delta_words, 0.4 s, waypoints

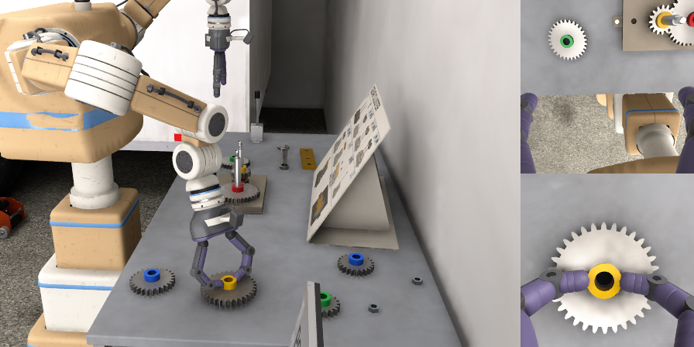R -53 545 848, 24 93 -29, -78 0 -63, 23, tips 0 -22 130, 0 17 130. L -103 308 1434, 0 100 0, -5 0 -100, 126, tips 0 75 146, 0 -74 147. Base. Camera 562, 0 36 93, 100 -1 0

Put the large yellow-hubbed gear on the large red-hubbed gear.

R up 12 away 1 close 15t500516492i500477487 L right 0 tipaway 0 B500500500
